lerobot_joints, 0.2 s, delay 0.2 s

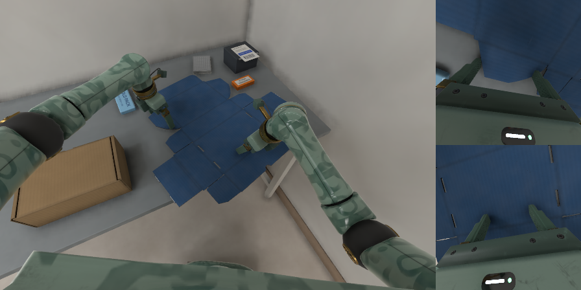R joints 32 11 -32 96 59 -102 22, 517 -68 18, 31 32 -90, 71 -70 0, 84. L joints 66 28 -61 56 93 -96 14, 605 257 16, 5 -10 -99, -61 -79 5, 110. Torso joints 320. Base. Camera 142 6 544, 56 5 -83, 9 -100 0
{"right_j1.pos": 32.1, "right_j2.pos": 10.9, "right_j3.pos": -32.1, "right_j4.pos": 96.0, "right_j5.pos": 59.4, "right_j6.pos": -102.1, "right_j7.pos": 22.0, "right_grip.pos": 76, "left_j1.pos": 66.4, "left_j2.pos": 27.5, "left_j3.pos": -60.7, "left_j4.pos": 55.7, "left_j5.pos": 93.4, "left_j6.pos": -96.1, "left_j7.pos": 13.7, "left_grip.pos": 100, "t1.pos": 320.1, "forward.pos": 0.0, "left.pos": 0.0, "turn_left.pos": 0.0}

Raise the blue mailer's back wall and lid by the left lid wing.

{"right_j1.pos": 32.0, "right_j2.pos": 10.5, "right_j3.pos": -32.5, "right_j4.pos": 94.1, "right_j5.pos": 58.0, "right_j6.pos": -100.4, "right_j7.pos": 21.0, "right_grip.pos": 76, "left_j1.pos": 52.6, "left_j2.pos": 39.4, "left_j3.pos": -50.2, "left_j4.pos": 73.8, "left_j5.pos": 90.4, "left_j6.pos": -71.0, "left_j7.pos": 3.4, "left_grip.pos": 100, "t1.pos": 319.4, "forward.pos": 0.0, "left.pos": 0.1, "turn_left.pos": 0.0}
